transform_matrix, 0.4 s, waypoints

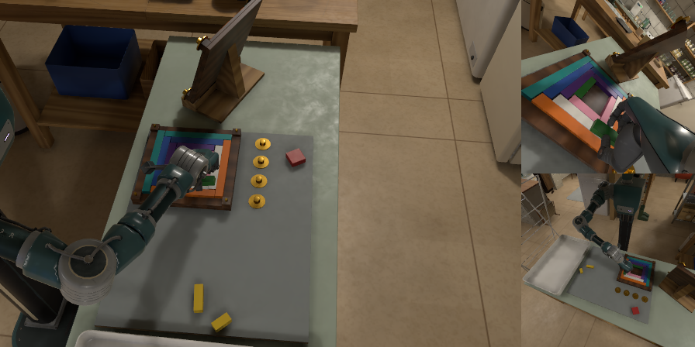R 494 162 79, 8 -1 -100, -8 100 -2, 8, tips 18 30 107, 18 62 108, 7 45 63, -10 43 56, -22 41 51. Base. Camera 736 -572 1144, -7 59 -81, 99 11 -1
matrix: -0.993 -0.084 0.084 0.494 -0.085 0.996 -0.011 0.162 -0.083 -0.018 -0.996 0.079; gripper: 0.008; thumb: 0.018 0.030 0.107; index: 0.018 0.062 0.108; middle: 0.007 0.045 0.063; ring: -0.010 0.043 0.056; little: -0.022 0.041 0.051
base: 0.000 0.000 0.000

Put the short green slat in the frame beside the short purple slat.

matrix: -0.993 -0.081 0.088 0.454 -0.082 0.997 -0.009 0.254 -0.087 -0.016 -0.996 0.074; gripper: 0.000; thumb: 0.018 0.037 0.103; index: 0.020 0.052 0.104; ring: -0.010 0.044 0.056; little: -0.021 0.041 0.052
